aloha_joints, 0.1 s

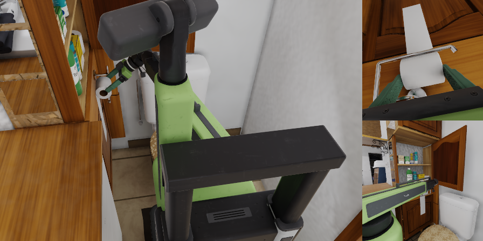R joints -16 135 49 -77 -79, 678 382 331, 0 77 -64, -100 0 0, 92. Torso joints 495. Camera -589 261 1275, 70 -15 -70, -18 -98 3
[-0.286, 0.135, 0.859, -1.352, -1.385, 0.84, 0.495]

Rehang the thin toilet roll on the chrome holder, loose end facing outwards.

[-0.277, 0.121, 0.887, -1.354, -1.397, 0.82, 0.495]
